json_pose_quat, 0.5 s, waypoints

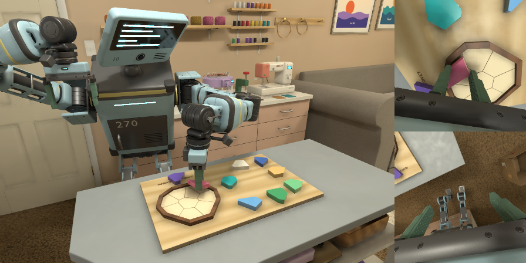R 389 -166 1142, 0 0 -100, 0 -100 0, 110. L 564 187 909, 0 -1 -100, 95 -31 0, 35. Camera 1156 67 1302, -92 18 -35, 21 98 -3
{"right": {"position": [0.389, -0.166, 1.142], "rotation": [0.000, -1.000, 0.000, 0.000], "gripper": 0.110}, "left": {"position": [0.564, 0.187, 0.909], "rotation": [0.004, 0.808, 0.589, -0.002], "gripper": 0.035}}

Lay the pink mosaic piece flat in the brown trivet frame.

{"left": {"position": [0.562, 0.188, 0.898], "gripper": 0.026}}
